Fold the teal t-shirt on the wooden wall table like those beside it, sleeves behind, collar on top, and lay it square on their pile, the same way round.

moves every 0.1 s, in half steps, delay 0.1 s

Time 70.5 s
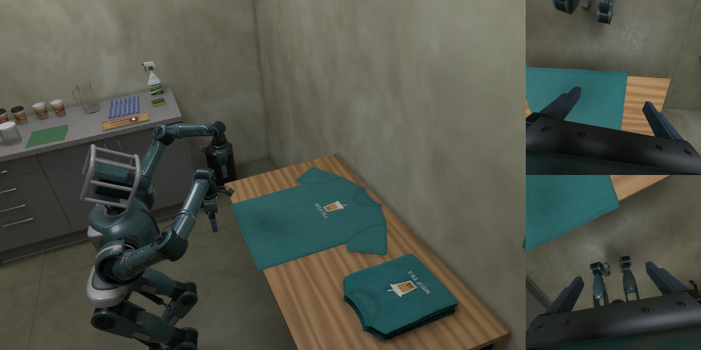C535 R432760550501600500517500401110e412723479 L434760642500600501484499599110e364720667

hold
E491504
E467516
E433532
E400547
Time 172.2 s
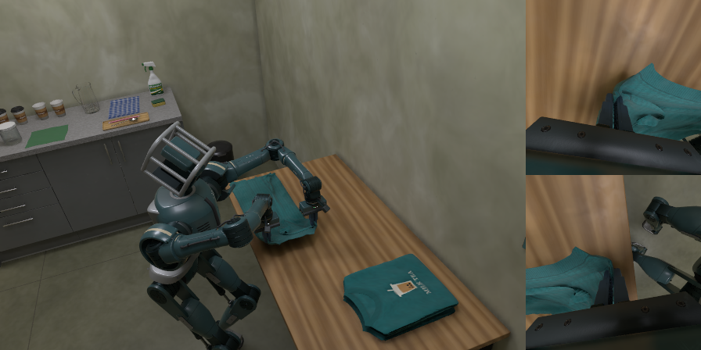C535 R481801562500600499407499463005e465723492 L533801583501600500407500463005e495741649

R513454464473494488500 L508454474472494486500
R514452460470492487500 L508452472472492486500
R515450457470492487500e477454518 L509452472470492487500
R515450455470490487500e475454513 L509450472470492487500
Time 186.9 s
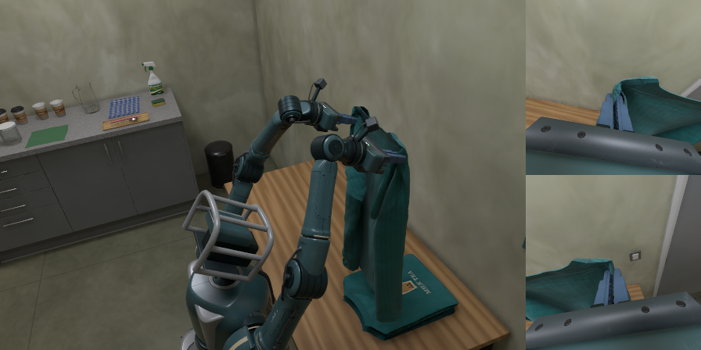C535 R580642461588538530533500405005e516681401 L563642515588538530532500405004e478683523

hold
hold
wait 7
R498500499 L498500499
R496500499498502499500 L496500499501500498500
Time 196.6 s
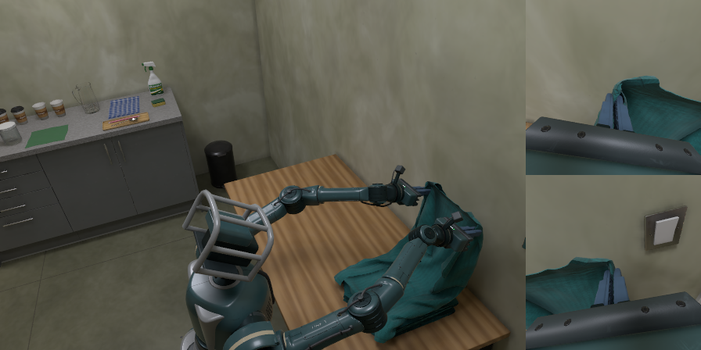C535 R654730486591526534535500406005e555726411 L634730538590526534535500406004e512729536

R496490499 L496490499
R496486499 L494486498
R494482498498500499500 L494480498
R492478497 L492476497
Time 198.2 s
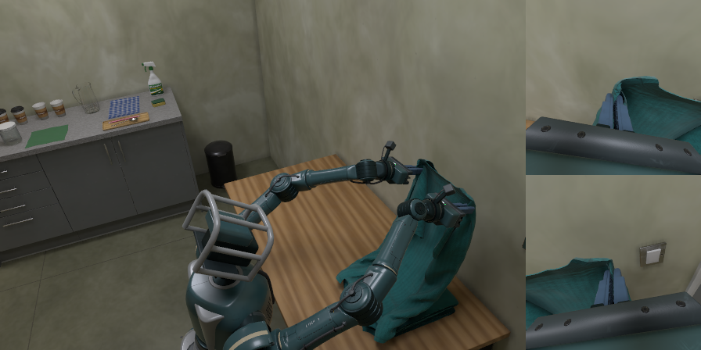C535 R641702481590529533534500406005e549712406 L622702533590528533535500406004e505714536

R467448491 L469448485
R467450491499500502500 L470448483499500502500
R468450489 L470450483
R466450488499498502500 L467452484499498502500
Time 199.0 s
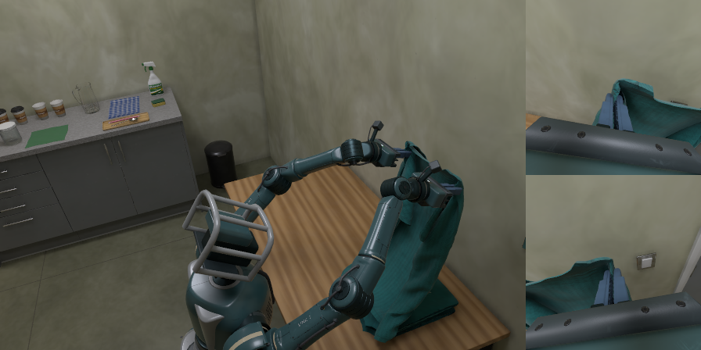C535 R626680477589531533535500406005e542701403 L608680526589531533535500406004e499703532

R458454487499498502500 L462454481
R456454487 L460454480499502502500
R457456485499498502500 L459454477
R456456487 L457456477499502502500
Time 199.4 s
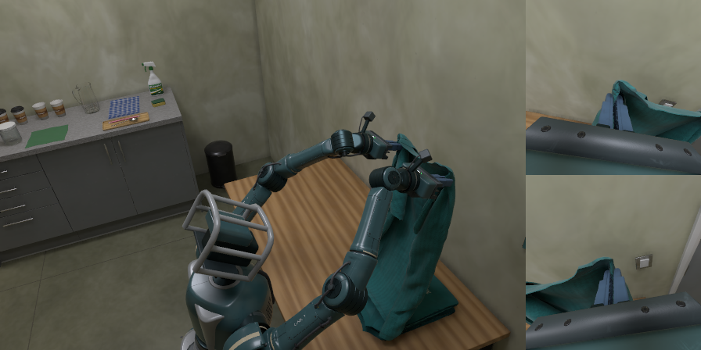C535 R617670474588532533535500407005e538696402 L599670521589532532533500406004e495698530

R456458487499498502500 L457460477
R454460486 L457460479500502500500
R452462485500498500500 L457462479499502502500
R453464484499498502500 L455464478499502502500
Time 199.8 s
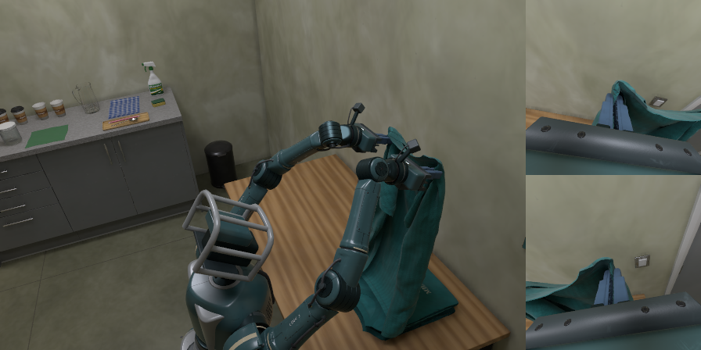C535 R607661471588534534537499407005e533692401 L590661516589533530532500405004e491693527

R453466484499498502500 L455466476
R450466485499498502500 L454468480499502502500
R450468485499498502500 L452468479
R448468484 L450468479
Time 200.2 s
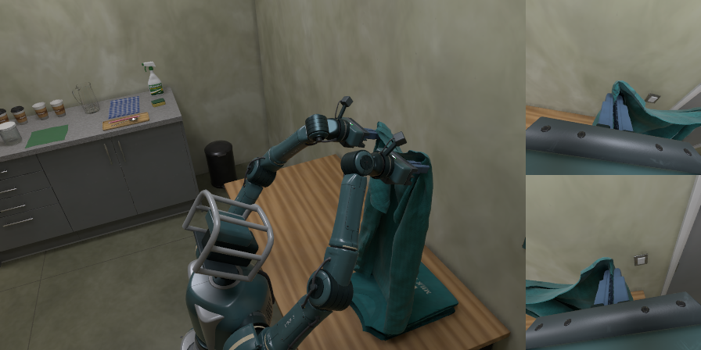C535 R595653467587535535538499407005e527687398 L579653511589535528530500405004e485688524

R446470484500498500500 L450470479500502500500
R448472484499498502500 L450472479499502502500
R451474483499498502500e472484490 L450474479
R453476484499498502500e472486490 L454476480499502502500
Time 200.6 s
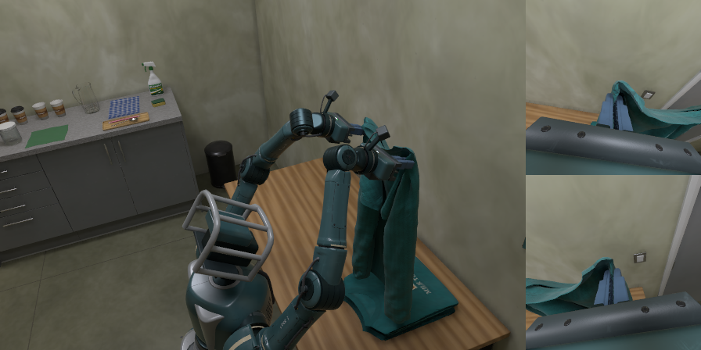C535 R584647463586536536539499408005e522683396 L568647506589536527529500404004e481684522

R457480485 L457480483
R462482489 L461482484
R465484490500498500500 L467486486
R468488489 L470486488
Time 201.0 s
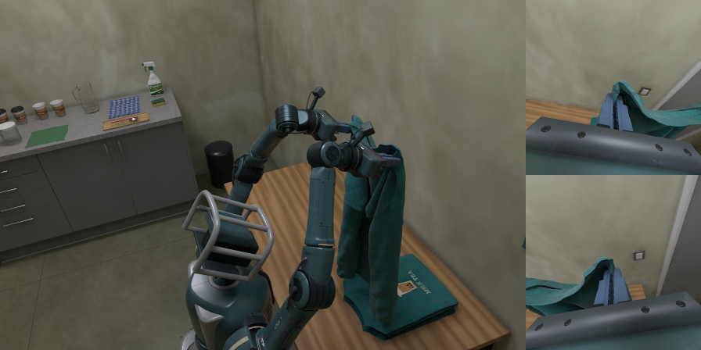C535 R576643460586536536539499408005e518682394 L560643503589536526528500404004e477682521

R472490490499498502500 L474490491499502502500
R477492492 L477492492
R482492496 L483494494
R485494495 L487494495
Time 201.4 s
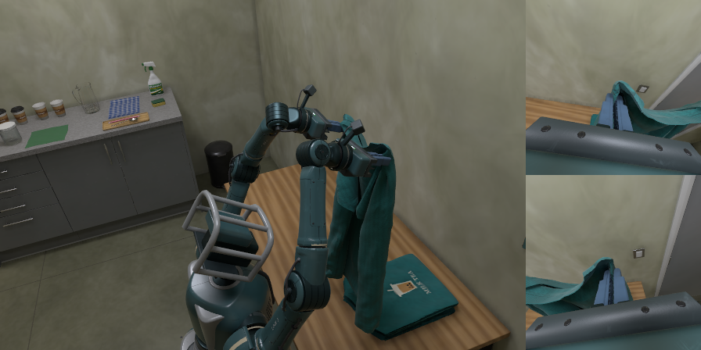C535 R570641458585537537540499409005e516680393 L554641500589537525527500404004e475681520

R491496497 L491496495
R494498498 L492498497
hold
hold
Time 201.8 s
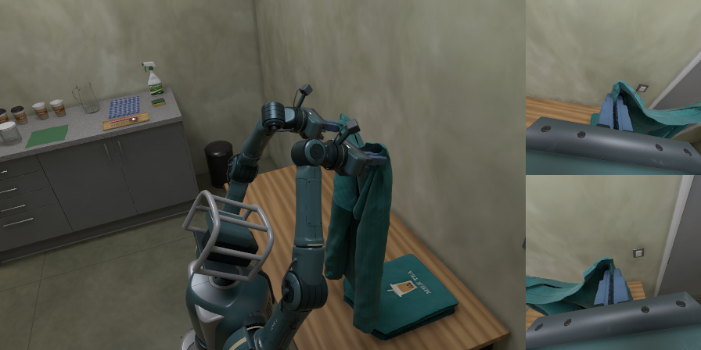C535 R567640458585537537540499408005e515680393 L552640499589537525527500404004e473680520

hold
hold
hold
hold
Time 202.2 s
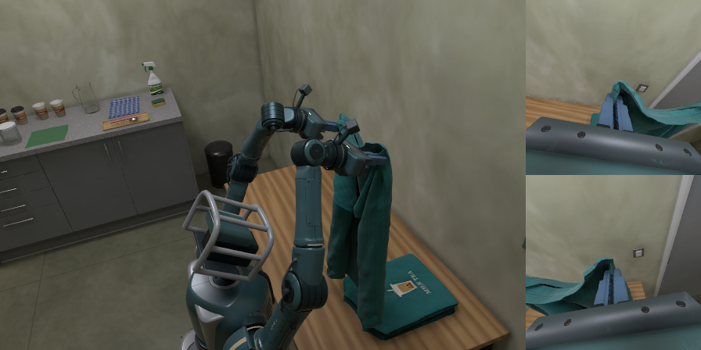C535 R567640458585537537540499409005e515680393 L552640499589537525527500404004e473680520

hold
hold
hold
hold
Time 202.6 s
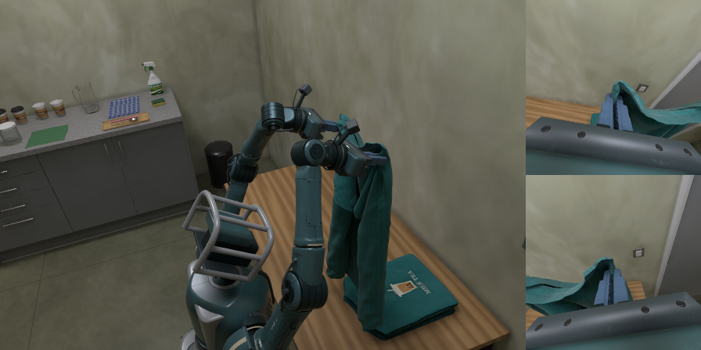C535 R567640458585537537540499408005e515680393 L552640499589537525527500404004e473680520

hold
hold
hold
hold
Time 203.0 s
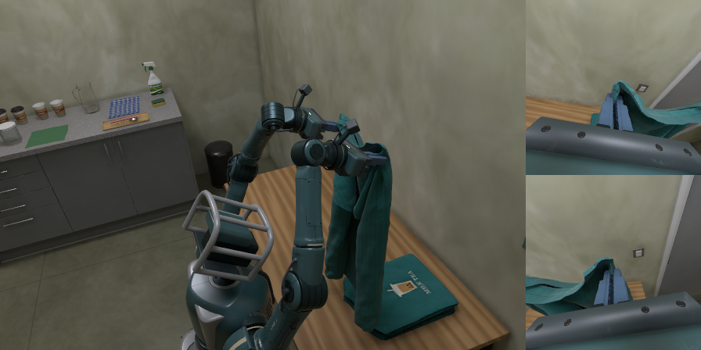C535 R567640458585537537540499408005e515680393 L552640499589537525527500404004e473680520

hold
hold
hold
hold
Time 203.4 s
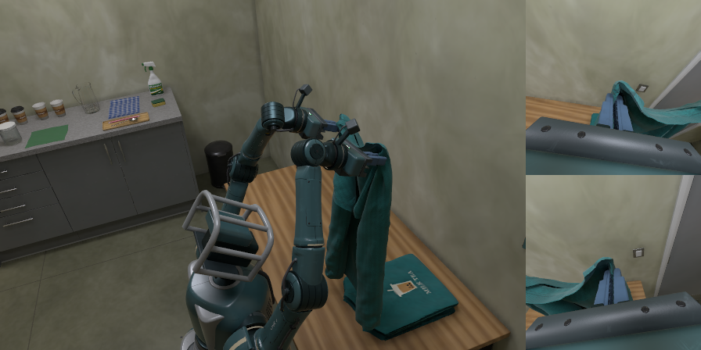C535 R567640458585537537540499408005e515680393 L552640499589537525527500404004e473680520

hold
hold
hold
hold
hold
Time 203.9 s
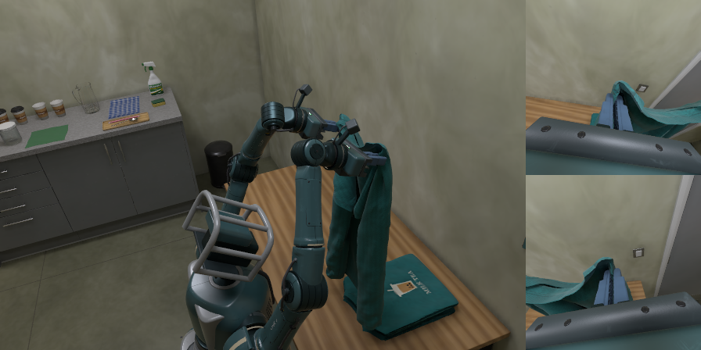C535 R567640458585537537540499408005e515680393 L552640499589537525527500404004e473680520

hold
hold
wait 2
R498500499502498501500
R496500499 L496500499
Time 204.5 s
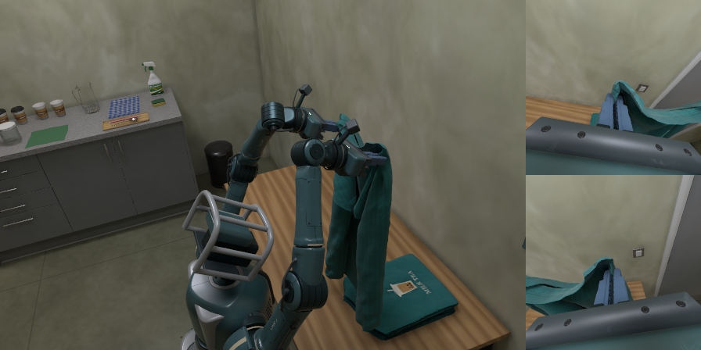C535 R567640458585537538541500409005e515680392 L552640500589537525527500404004e473680520

R492500497 L492500497501498503500
R489500496499500502500 L489498496
R485500495 L486500493499500502500
R483502494499498502500 L484502492
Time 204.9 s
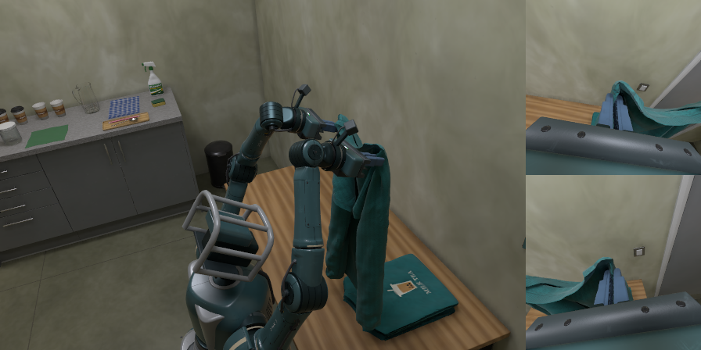C535 R565640457584538538541501409005e514680391 L550640498589538526528500404004e473680519

R479502493 L481502493499500502500
R477504492499500504500 L477504492499500504500
R474504491 L474506491499500504500
R473506493499500504500 L474506491499500504500
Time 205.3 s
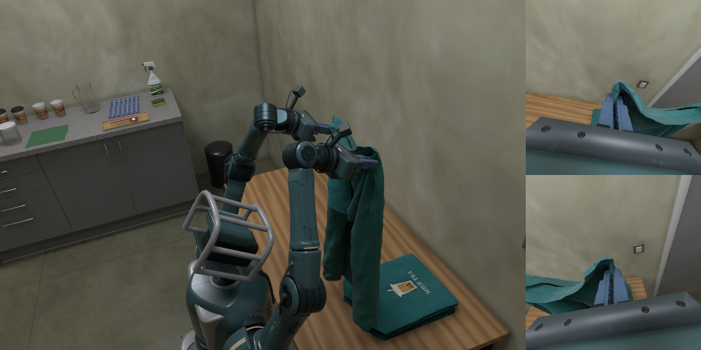C535 R561641455583540538541501409005e513679390 L546641497588540525528500404004e471679520

R475508491497500503500 L476508490
R477510492497500503500 L478508490499500504500
R479508495499498504500 L479508493
R479510495 L481510493499500504500
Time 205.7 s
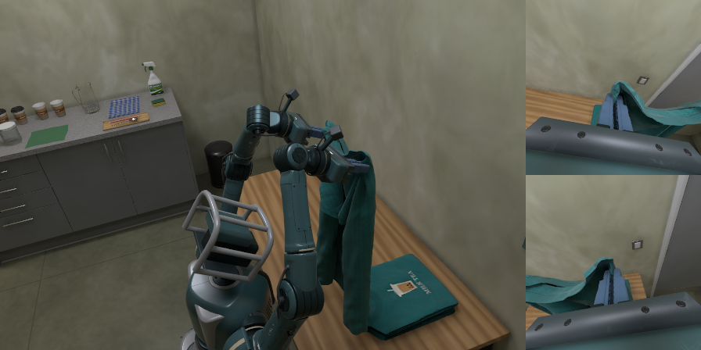C535 R556643454583542537541500409005e512679387 L541642495587543525528500404004e469679521

R483512494499500502500 L483512494
R485512495499500504500 L486512493
R486516497 L485516495499498504500
R486518497499500502500 L485518495
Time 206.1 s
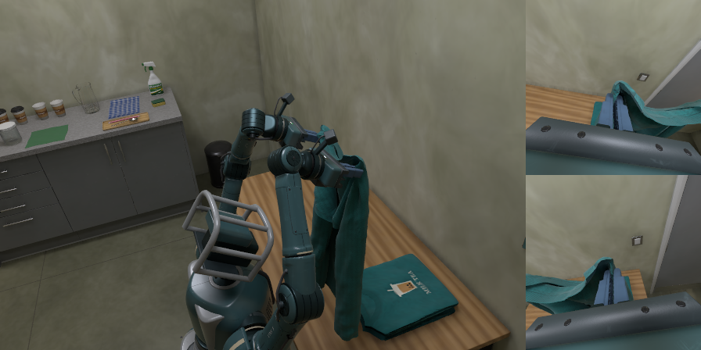C535 R552645452581544537541500409004e512679385 L537645494586544525528500404004e468679523

R487522495499500504500 L487520494499500504500
R487522495 L489524496
R490522499 L491524497
R492522499499500502500 L492522497499500502500
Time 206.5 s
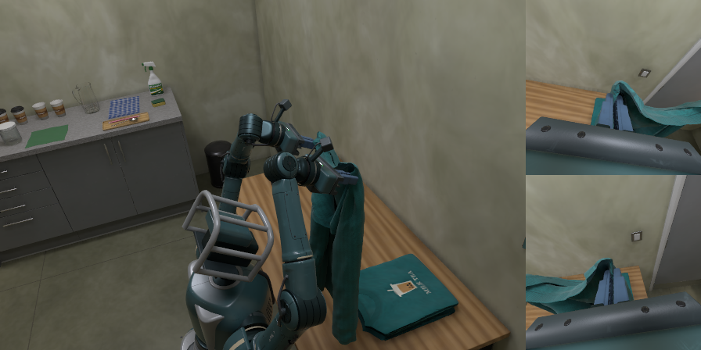C535 R549650452581546537541500409004e513680381 L534650493585546525528500404004e467680527

R496520499 L496520499
R498518499 L498518499
R502518501 L500518500
R504516501 L502516501
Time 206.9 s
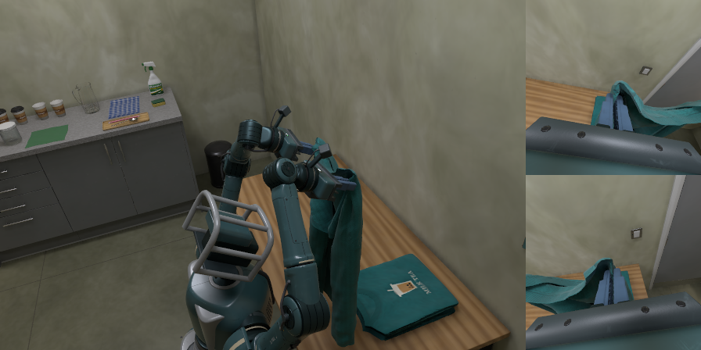C535 R549654452581547536541500409004e514681379 L534654492585547525528500404004e467681529

R506516502 L506516502e496504511
R505516504501500498500 L508516503501500498500
R508514503 L508512503
R509510503 L509510503
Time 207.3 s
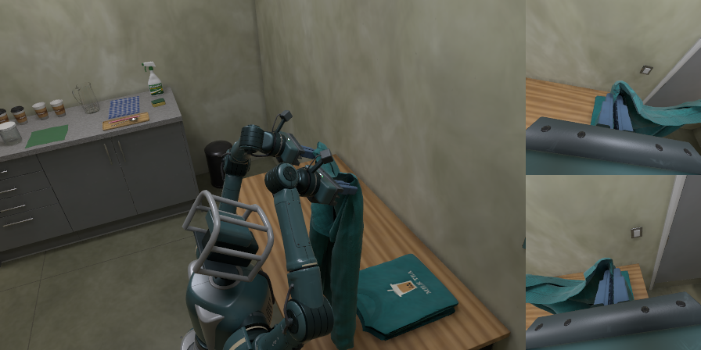C535 R550658452581546536541500409004e516683377 L535658493585546525528500404004e467682532

R511506504501498498500 L511506504501500498500
R509504503 L511504504
R511502504 L511502504
R513500505501500498500 L513500505501500498500
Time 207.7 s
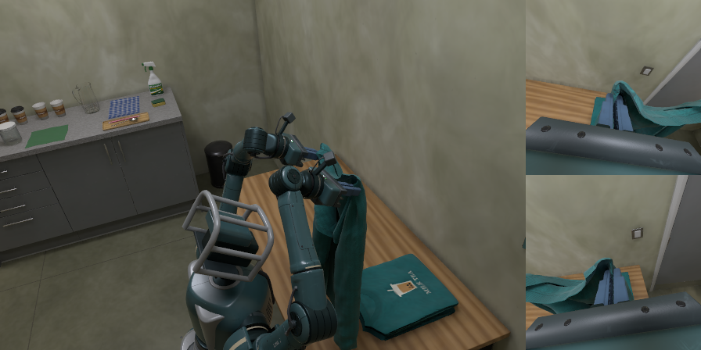C535 R552659453581545537542500409005e518684376 L537659494586545525528500404004e468683534

R515500505 L515500505
R517502506 L517502506
R519500507501500498500e501500503 L519500507501500498500
R521500507e501500503 L521500507
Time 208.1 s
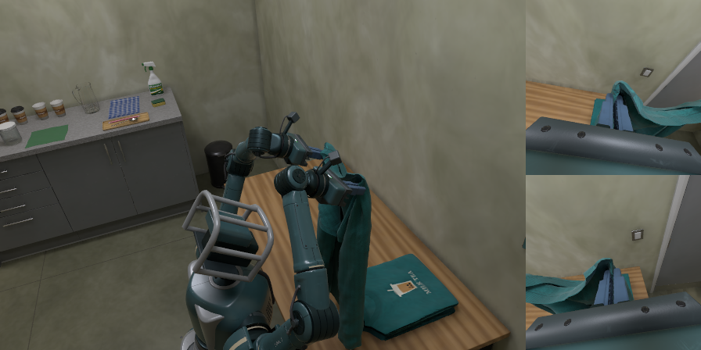C535 R556659454582544537541500409005e519684377 L541659495586545525528500404004e469684534

R521500507501500498500 L521500507501498498500
R523500508 L521500507
R521500507501500498500 L523500508501500498500
R521500507 L521500507
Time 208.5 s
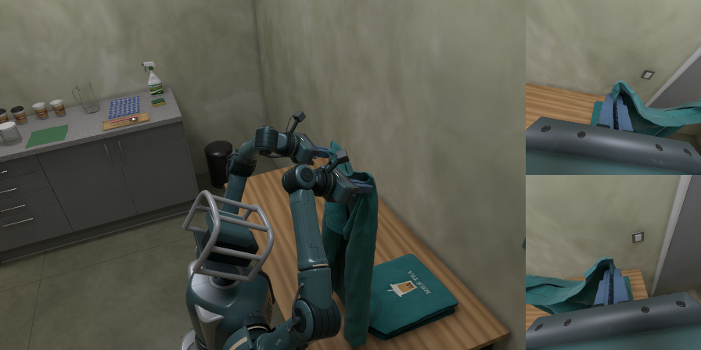C535 R560659456582543537541500409004e520685378 L545659496586543525528500404004e471684534

R521500507501500498500 L521500507501500498500
R521502507 L521500507501500496500
R521502507501500498500 L521500507
R521500507501500496500 L519500507501500498500
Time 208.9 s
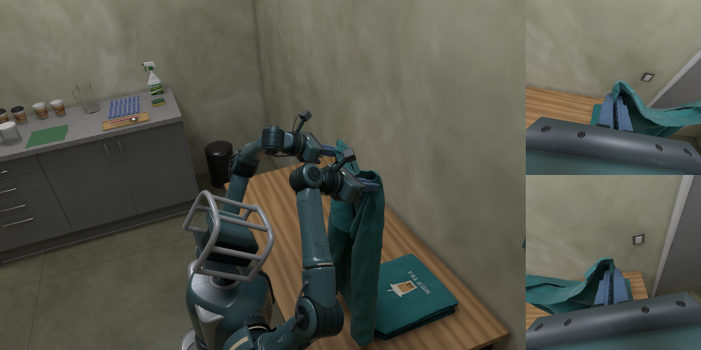C535 R565660457583543537541500409005e521685379 L550659498587542525528500404004e473685534

R519500507 L519502507501500498500
R520500505503498499500 L521502507
R521500507503498499500 L521500507501500498500
R521500507501500496500 L521500505501500496500
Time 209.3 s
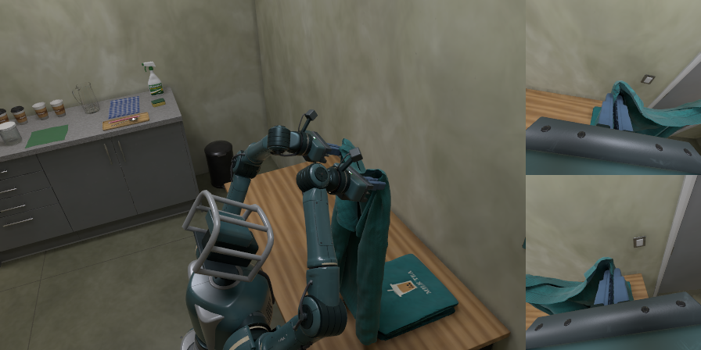C535 R570660459583541538541501409004e524686380 L555660500588541525528500404004e475686534

R521500507 L521500507
R521500507501500498500 L521500507501500498500
R521502507501500498500 L519500507501500498500
R517502506 L517500506
